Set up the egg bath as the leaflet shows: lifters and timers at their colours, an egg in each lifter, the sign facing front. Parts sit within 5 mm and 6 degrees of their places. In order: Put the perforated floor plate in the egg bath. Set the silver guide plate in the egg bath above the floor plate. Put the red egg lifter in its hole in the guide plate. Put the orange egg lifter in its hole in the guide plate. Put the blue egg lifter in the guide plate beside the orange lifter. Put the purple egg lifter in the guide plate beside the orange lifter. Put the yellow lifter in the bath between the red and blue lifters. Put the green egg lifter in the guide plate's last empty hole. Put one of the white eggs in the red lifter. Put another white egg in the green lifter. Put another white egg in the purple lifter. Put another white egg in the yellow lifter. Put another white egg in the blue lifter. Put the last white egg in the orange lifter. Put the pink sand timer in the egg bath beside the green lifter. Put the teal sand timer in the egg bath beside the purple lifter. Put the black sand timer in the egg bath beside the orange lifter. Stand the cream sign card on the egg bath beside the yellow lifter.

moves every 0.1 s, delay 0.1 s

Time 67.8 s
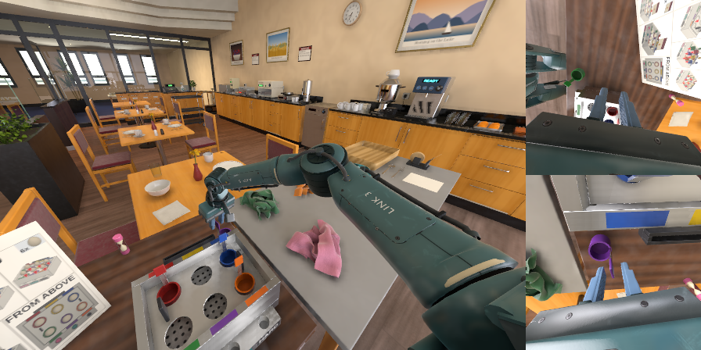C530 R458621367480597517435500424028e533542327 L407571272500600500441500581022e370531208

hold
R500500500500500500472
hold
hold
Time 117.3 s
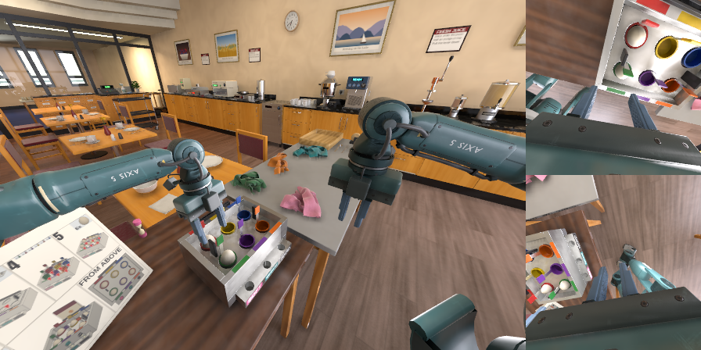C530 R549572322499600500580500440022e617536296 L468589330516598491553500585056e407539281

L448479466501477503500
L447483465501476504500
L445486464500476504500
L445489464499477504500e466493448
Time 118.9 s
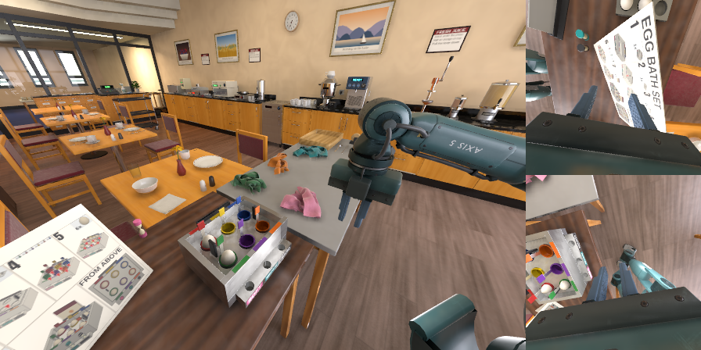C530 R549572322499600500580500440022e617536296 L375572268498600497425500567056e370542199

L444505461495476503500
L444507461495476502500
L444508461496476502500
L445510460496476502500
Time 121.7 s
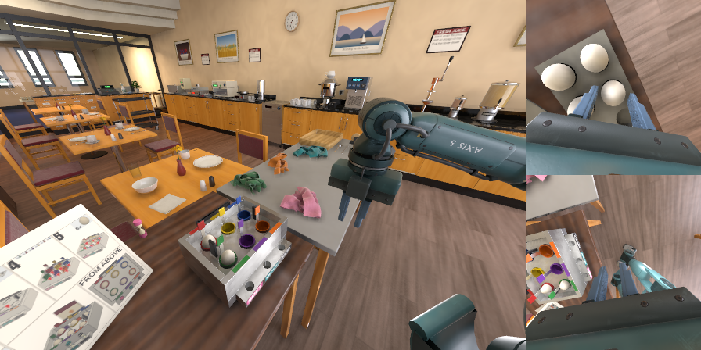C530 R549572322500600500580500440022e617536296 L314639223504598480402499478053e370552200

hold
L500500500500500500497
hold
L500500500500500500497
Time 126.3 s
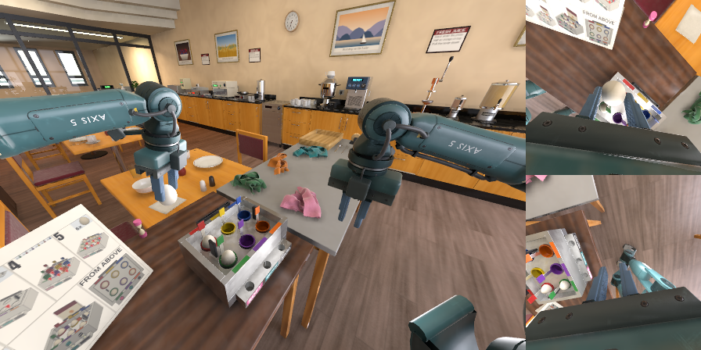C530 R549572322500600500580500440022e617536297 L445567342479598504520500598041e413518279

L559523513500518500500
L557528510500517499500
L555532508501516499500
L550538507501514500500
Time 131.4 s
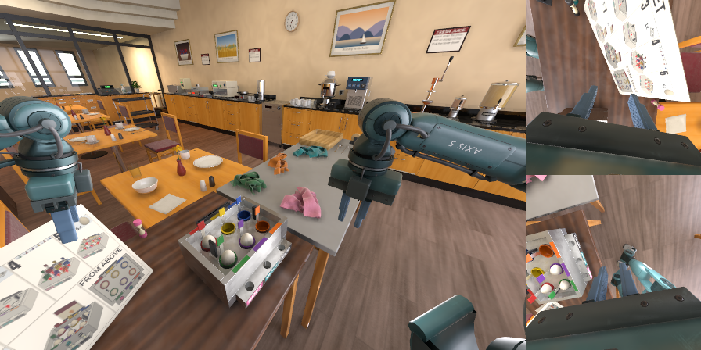C530 R549572322499600500580500440022e617536297 L401570313486598485431501572056e382522251

L443500469499470501500e484507467
L443502468499469500500
L444505467500470500500
L445507466500470500500
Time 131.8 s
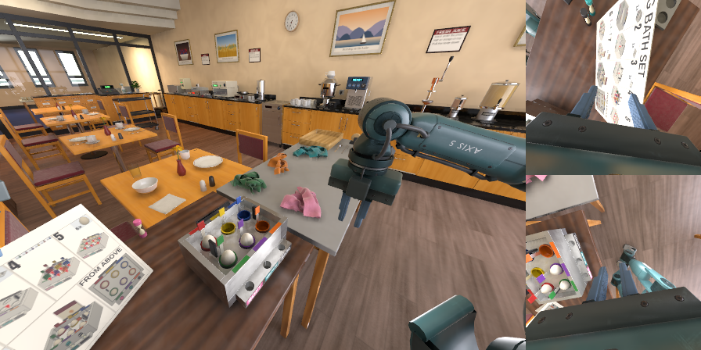C530 R549572322499600500580500440022e617536297 L377570299494598480406501534056e375525236

L447510466500470500500
L447513465499470501500
L450517464499471501500
L452521463500471500500
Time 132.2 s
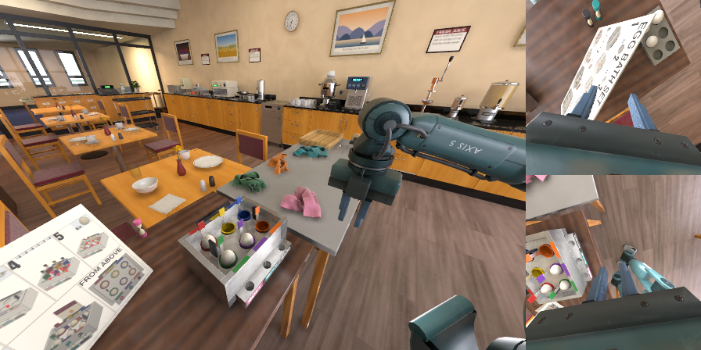C530 R549572322499600500580500440022e617536297 L353574284503598479401501489056e371531224

L455526462500472500500
L458530461500474501500
L463535460500476501500e498510482
L469540460500478501500
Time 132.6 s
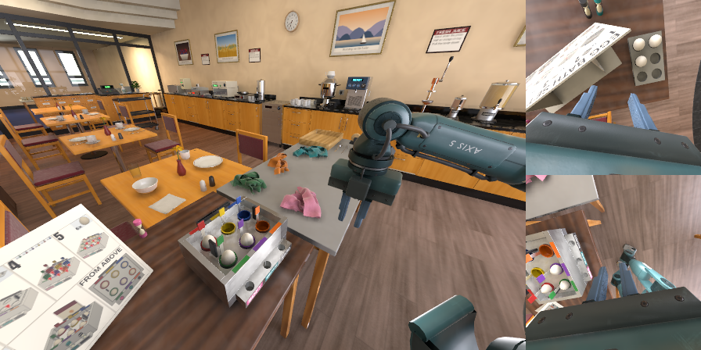C530 R549572322499600500580500440022e617536297 L334585268511598482414501449056e369537216

L477544461500482501500
L483549461500485500500
L491552463500488500500
L498553466500491500500
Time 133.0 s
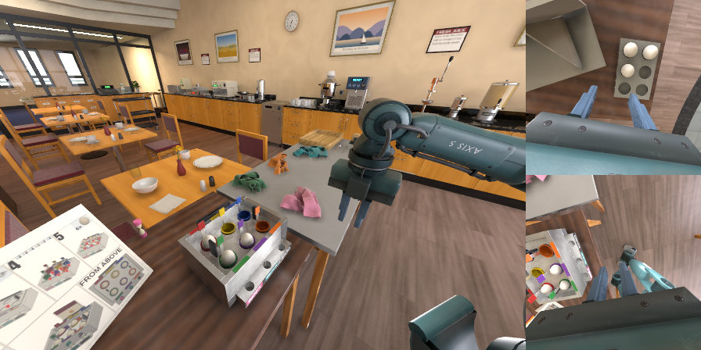C530 R549572322499600500580500440022e617536297 L323604251516598486432500427056e369542208

L503550470500495501500
L506543476500498501500
L505525486500499500500
L502508495
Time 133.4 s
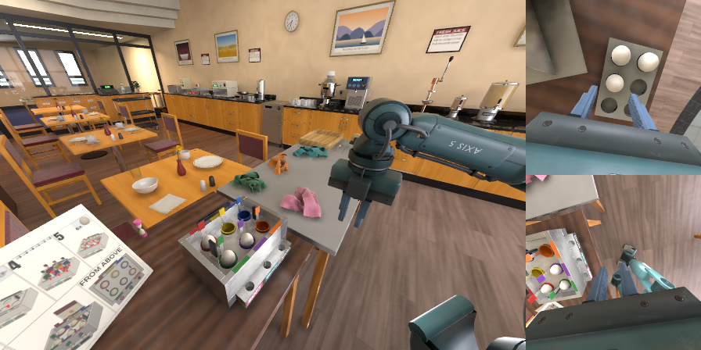C530 R549572322499600500580500440022e617536297 L324625238517598487439500421056e370547200

hold
hold
L500513501
L500526501501500501500
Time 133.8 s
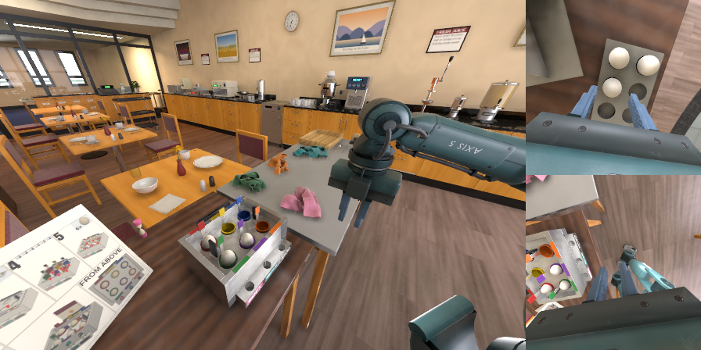C530 R549572322499600500580500440022e617536297 L324628236517598487439500420056e370547200

L500529501
L500522501
L500512501
L500504500
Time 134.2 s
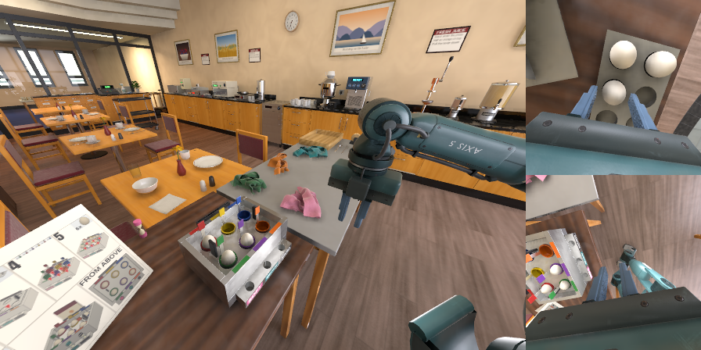C530 R549572322500600500580500440022e617536297 L324639236516598488439500420056e369550204

hold
L500500499500500500497
hold
L500500500500500500497
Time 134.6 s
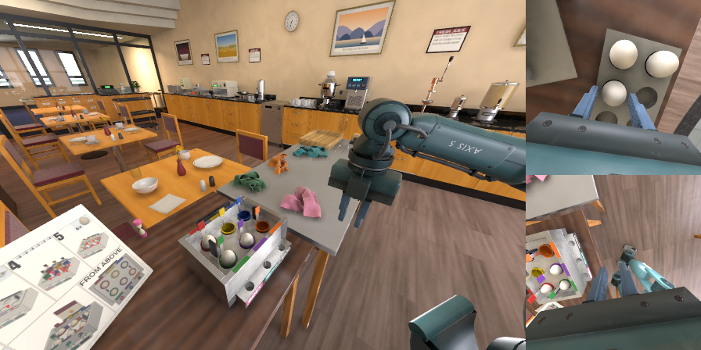C530 R549572322500600500580500440022e617536297 L324639237516598488439500420053e369550205

hold
L500500500500500500497
hold
L500500500500500500497
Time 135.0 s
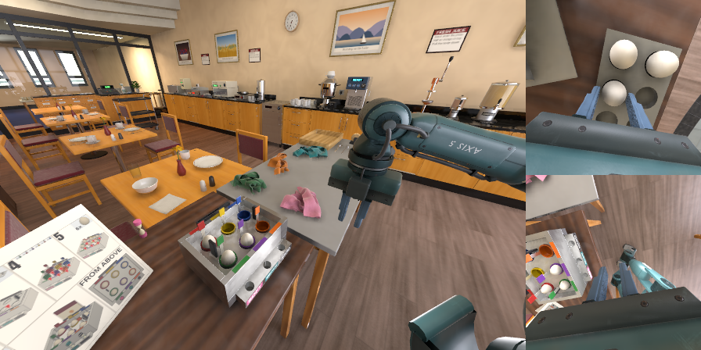C530 R549572322500600500580500440022e617536297 L324639237516598488439500420047e369550205

hold
L500500500500500500497
hold
L500500500500500500497
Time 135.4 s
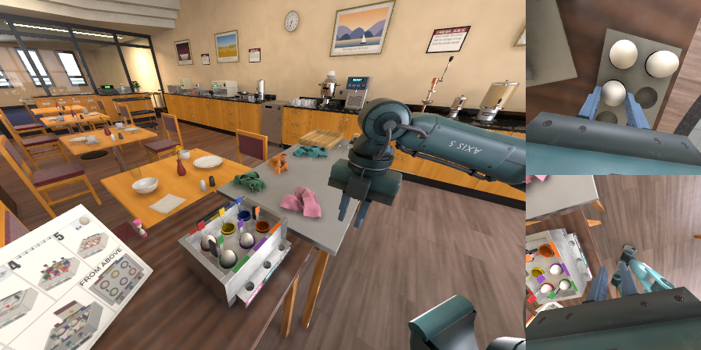C530 R549572322500600500580500440022e617536297 L324639236516598488439500420041e369550205

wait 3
L500483500
L500465500
L501449503
L503441507
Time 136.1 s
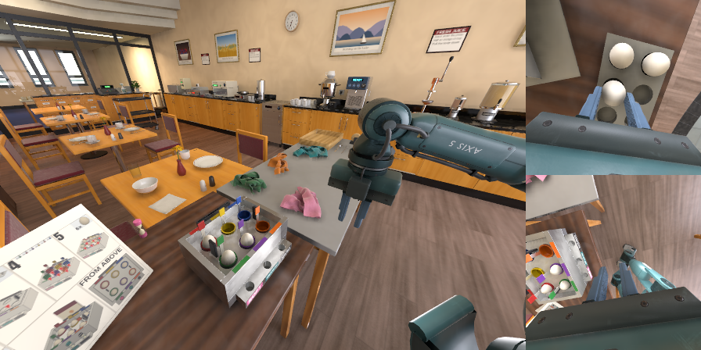C530 R549572322500600500580500440022e617536297 L324632237516598488439500420041e370548201

L504439513
L506440519
L509442527
L512445532
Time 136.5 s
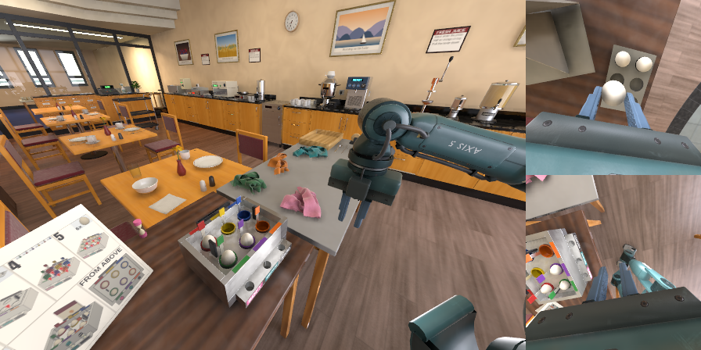C530 R549572322500600500580500440022e617536297 L326606242516598488439500420041e371546196

L515448536
L518451539
L521456542e499482529
L525460542
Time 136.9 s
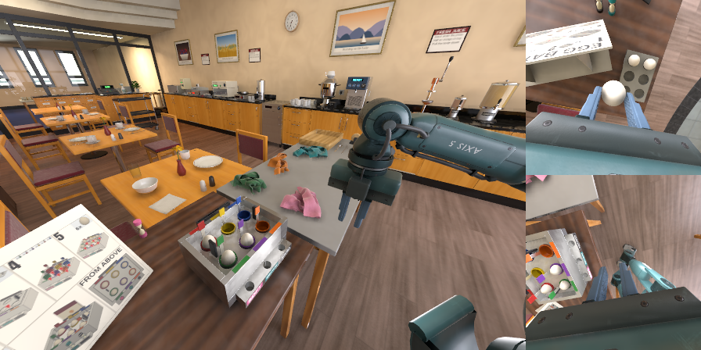C530 R549572322500600500580500440022e617536297 L332584257516598488439500420041e369541205

L531462542
L536468540
L544475536e503484519
L551482530e503487511
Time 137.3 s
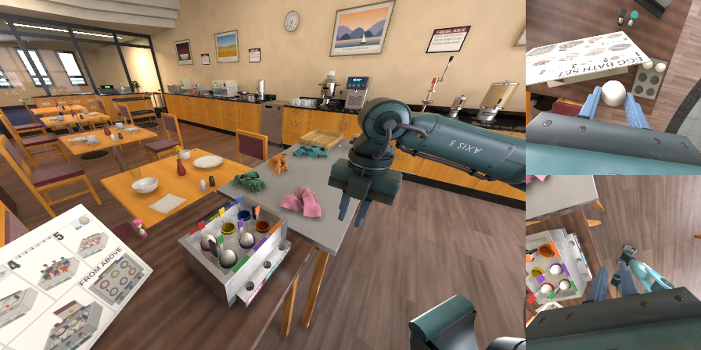C530 R549572322500600500580500440022e617536297 L344567275516598488439500420041e370534217

L557492520e501495503
L560503509e499503496
L560514498e498507487
L556523490e498508483
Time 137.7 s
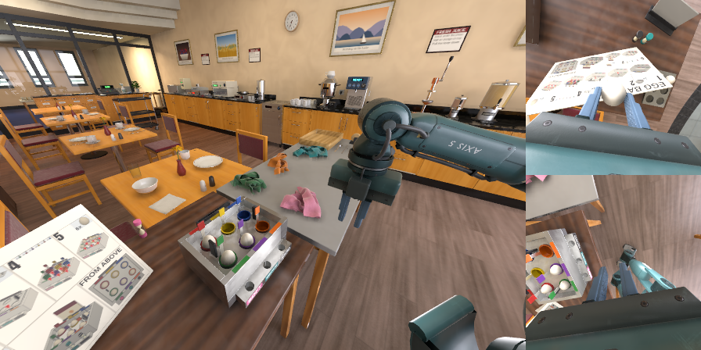C530 R549572322500600500580500440022e617536297 L368564284515598488439499421041e370531219

L552532484
L548539481
L542544480
L537549480
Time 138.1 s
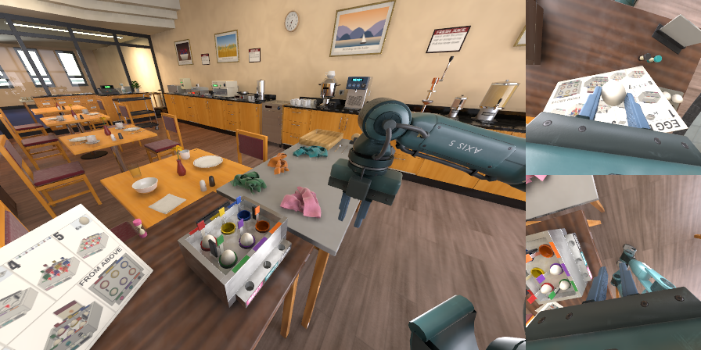C530 R549572322500600500580500440022e617536297 L391576278515598488439499420041e369535212

L531554481
L525556484
L520559487
L515560490
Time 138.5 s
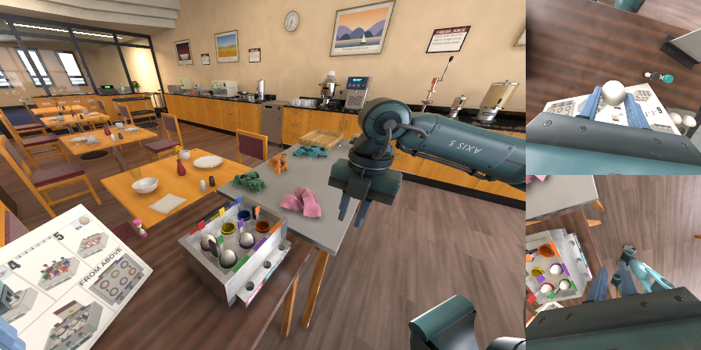C530 R549572322500600500580500440022e617536297 L405599270516598488439500420041e369542207

L509558494e500509508
L505552496e499506511
L502532498
L500511499
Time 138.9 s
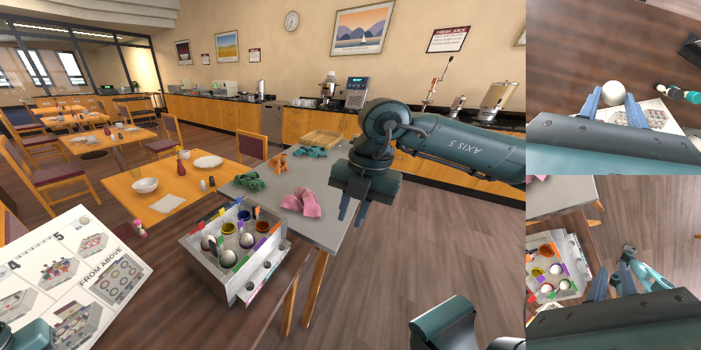C530 R549572322500600500580500440022e617536297 L410623267516598487439500420041e369546210

hold
hold
hold
B502497503
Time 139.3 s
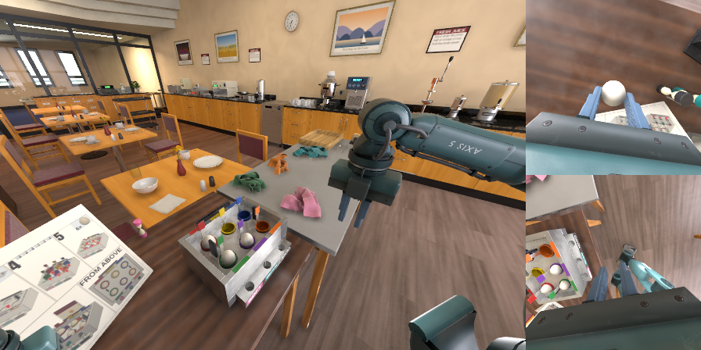C530 R549572322500600500580500440022e617536297 L410626267516598488439500420041e369546211

B505492507
B509486512
B513480517
B516475522
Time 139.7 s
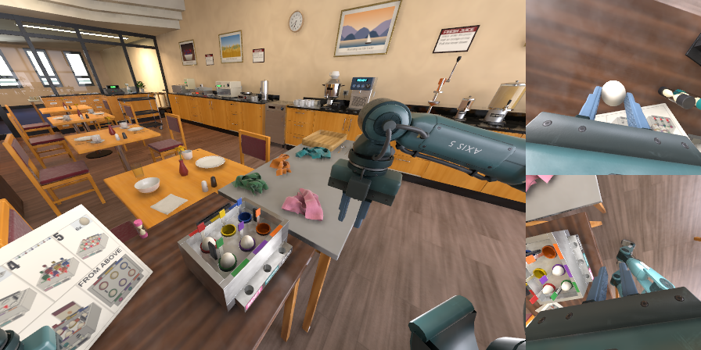C529 R549572322500600500580500440022e617536295 L410626267516598488439500420041e368546211

B519472525
B521469527
B522466529
B523465531
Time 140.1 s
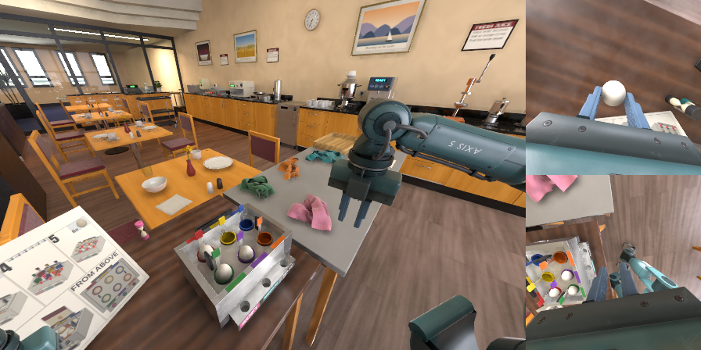C530 R549572322500600500580500440022e617536294 L410626267516598488439500420041e367546210

B524465531
B523466530
B522467528
B520470526
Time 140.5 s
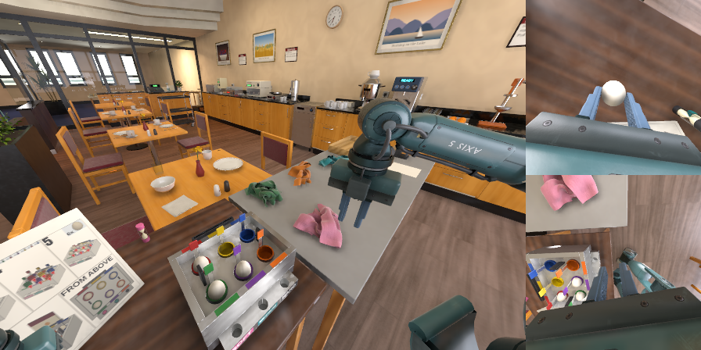C530 R549572322500600500580500440022e617536294 L410626267516598488439500420041e367546210

B517474523
B514478519
B511483515
B507489510
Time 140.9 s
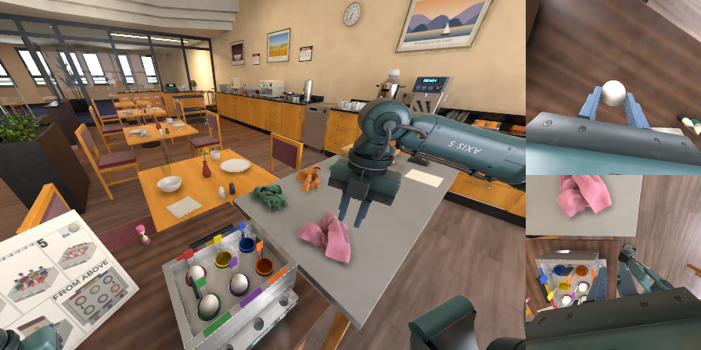C530 R549572322500600500580500440022e617536295 L410626267516598488439500420041e368546210

B503495505
hold
hold
hold
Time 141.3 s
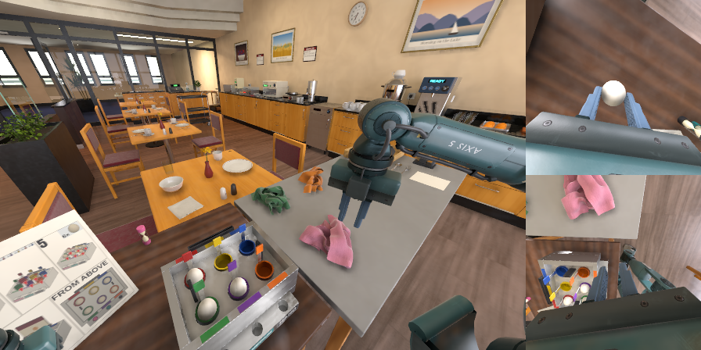C530 R549572322500600500580500440022e617536297 L410626267516598488439500420041e369546211

hold
L506484505500509500500
L512469511500519500500
L520465519500530500500
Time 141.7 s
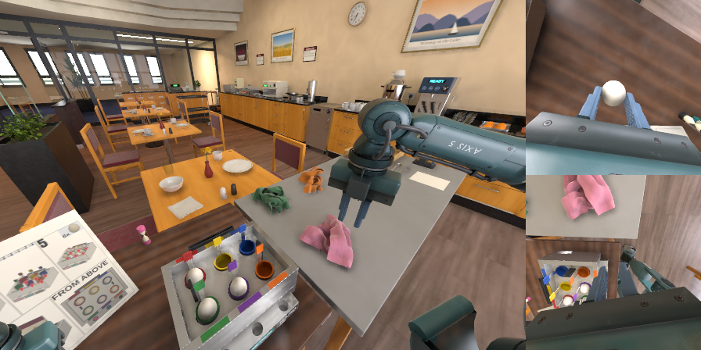C530 R549572322500600500580500440022e617536297 L412622268515598487433500426041e369546212

L526469525500540500500
L528474527499545500500e509483557
L528478528499545500500e514483557
L528481528500544500500e518486553
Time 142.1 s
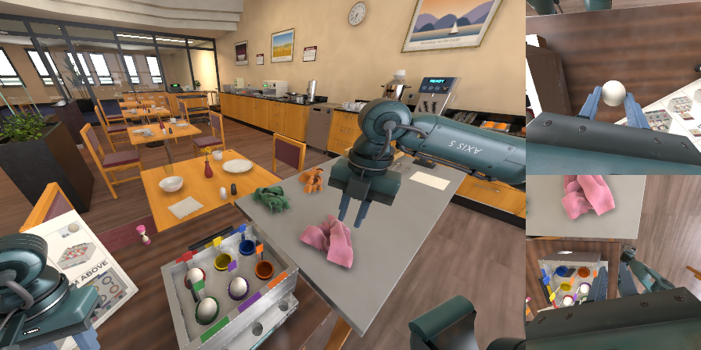C530 R549572322500600500580500440022e617536297 L422609278505598480403500476041e371540231

L529483528500545500500e522487550
L528486529500545500500
L528487530500545500500
L528487530500545500500
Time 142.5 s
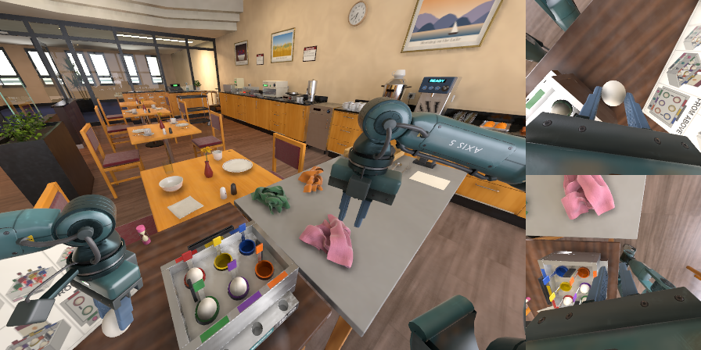C530 R549571322500600500580500440022e617536297 L434602291491598481409500542041e380534253

L528489530500545500500
L528491530501545500500
L529491530501545500500e529493527
L529492530500545500500e527493523
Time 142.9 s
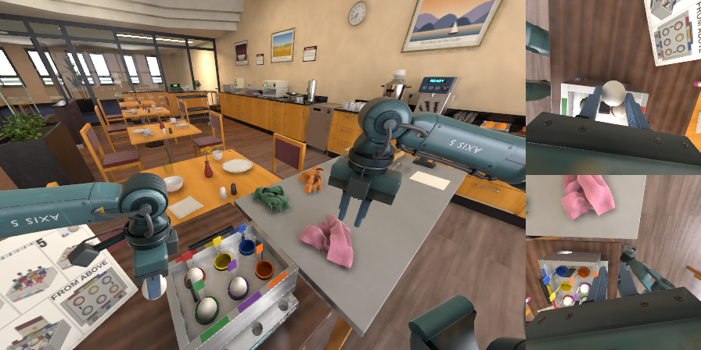C530 R549571322500600500580500440022e617536297 L446598304481598491456500590041e392532268

L530493531500545500500e527496521
L530496531500545500500e527499519
L530497531500546500500
L531500531500546500500
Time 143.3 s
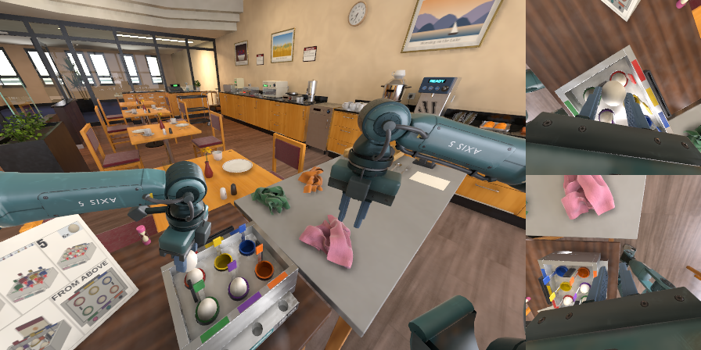C530 R549572322500600500580500440022e617536297 L459596317479598504521501598041e404530278

L531504530501545500500
L527517527501539500500
L522530522500532500500
L512538512500519500500
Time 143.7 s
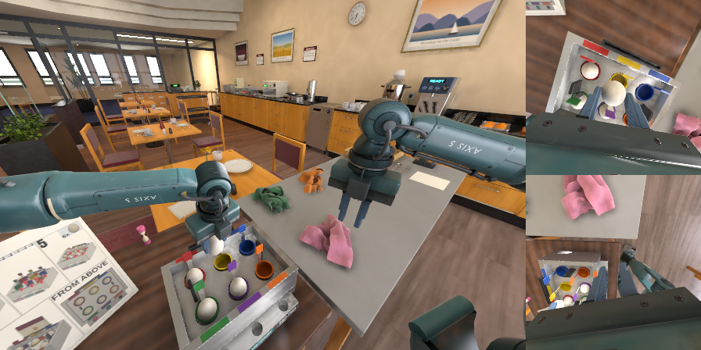C530 R549572322500600500580500440022e617536297 L471600330486598515574500567041e414534284

L504537504
L500524500
hold
hold
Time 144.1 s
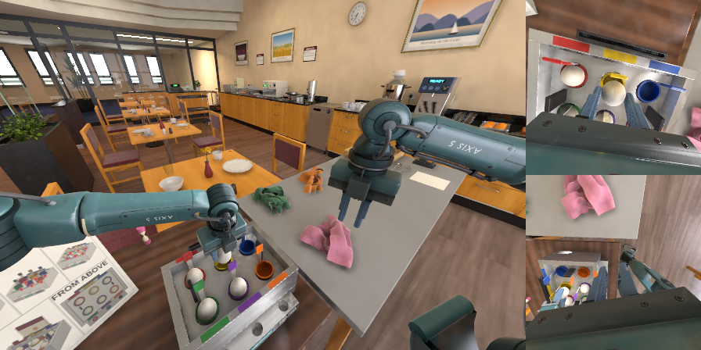C530 R549572322500600500580500440022e617536297 L474612332488598517581500559041e417541286

hold
L497506502
L495511504
L495513503
L497512502
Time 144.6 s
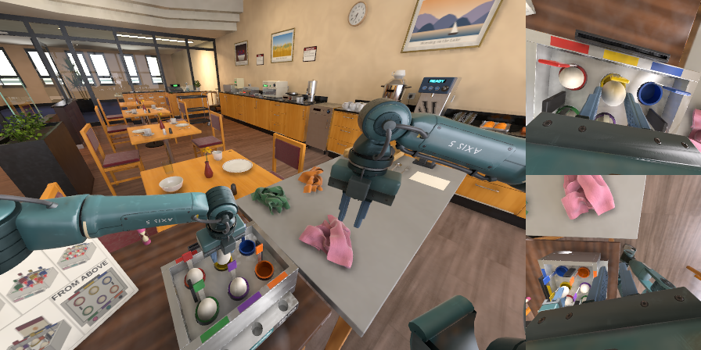C530 R549572322500600500580500440022e617536297 L473615332488598517581500559041e417543286

L499512501
L500511500
L500508500
L500506500
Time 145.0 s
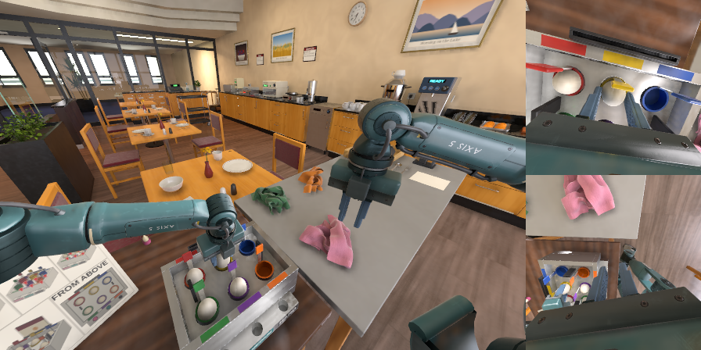C530 R549572322500600500580500440022e617536297 L472620333488598517581500559041e417546286

L501504500
L500502500500500500515
L500501500
hold
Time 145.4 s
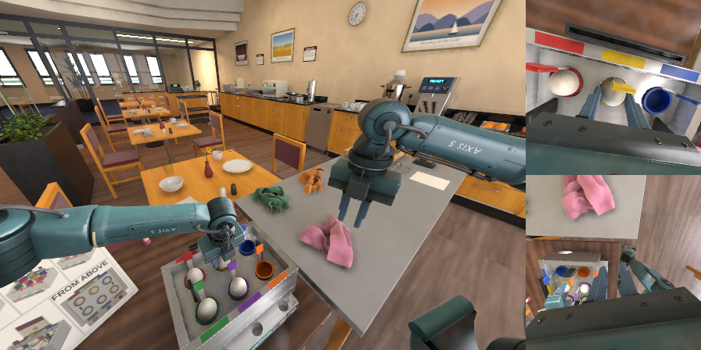C530 R549572322500600500580500440022e617536297 L472622333488598517581500559041e417547286

hold
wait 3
L500499500
L500495500
L500479500
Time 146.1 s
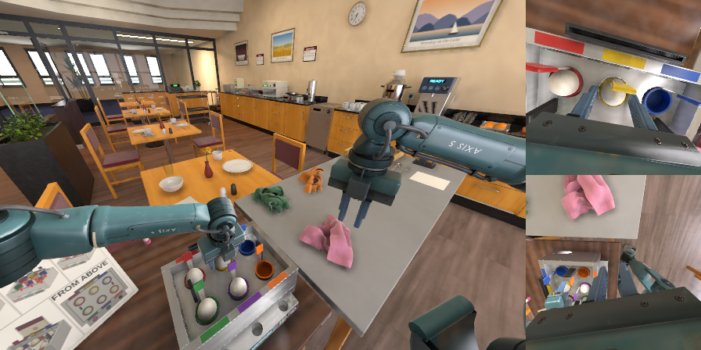C530 R549572322500600500580500440022e617536297 L472622333488598517581500559056e417547286

L499460500
L498445499
L495438498
L489436496
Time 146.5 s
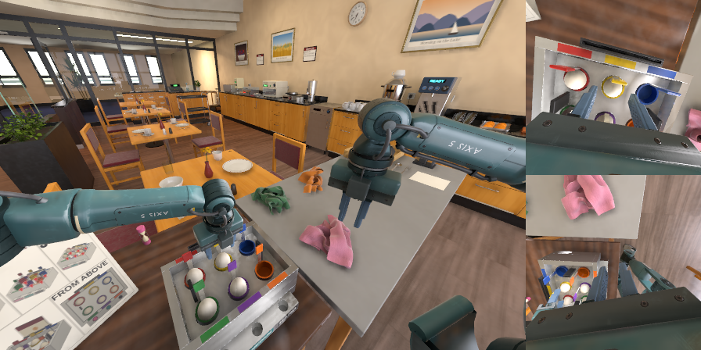C530 R549572322500600500580500440022e617536297 L472607333488598517581500559056e415539285

L480439494499498500500
L465451489499493499500
L451465484499489499500
L442479480498486499500e459488466
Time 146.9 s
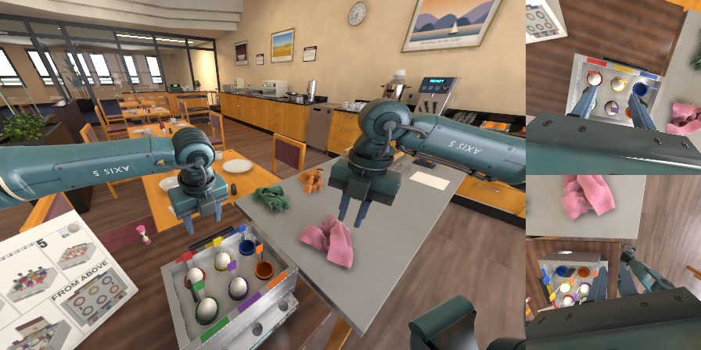C530 R549572322499600500580500440022e617536297 L463581330488598516578500562056e407526279

L438487478498485499500
L437492476498484499500
L437495475498484499500
L437497474499483499500
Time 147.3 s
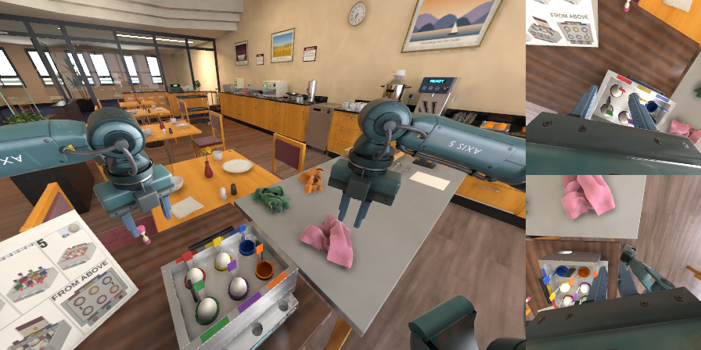C530 R549572322499600500580500440022e617536297 L437574321487598511563500578056e390524263

L438498474499483499500
L438499472498484499500
L440500471498484498500e479508454
L440500470499483498500
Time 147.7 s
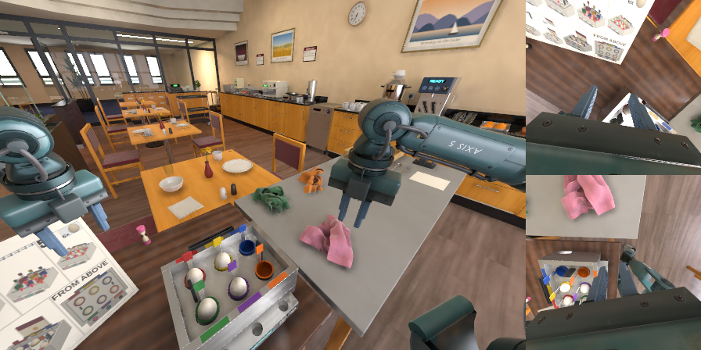C530 R549572322499600500580500440022e617536297 L410573309487599506542500591056e377528244

L440500469499483499500
L441500468499484499500
L443501467500484498500
L443501465500483498500
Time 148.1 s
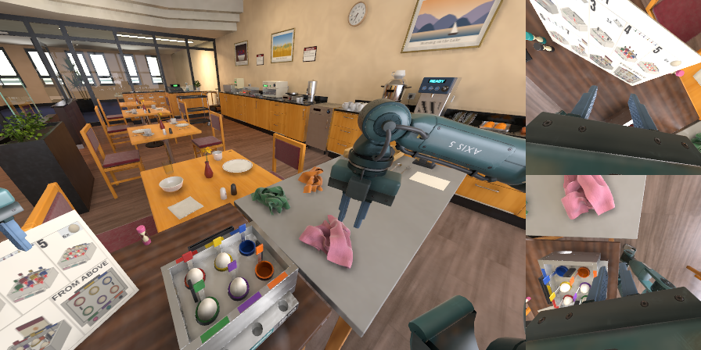C530 R549572322499600500580500440022e617536297 L385573296489599502519500598056e370533224

L443502465499483499500
L445503464499483499500
L446503463500484499500
L446503462500484498500
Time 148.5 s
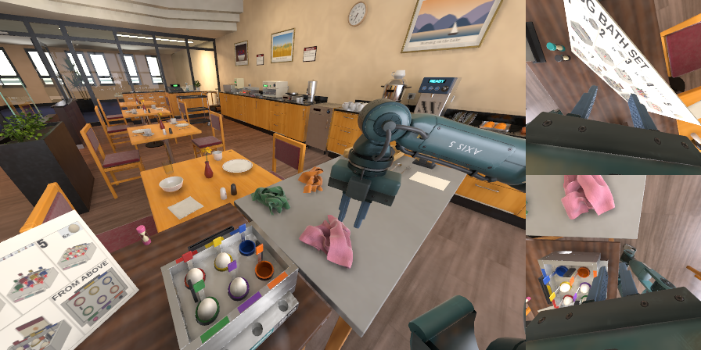C530 R549572322499600500580500440022e617536296 L360574281492600499493500600056e369538208

L446504461500483498500
L447506460500483499500
L448507459500483499500
L450507459501483499500
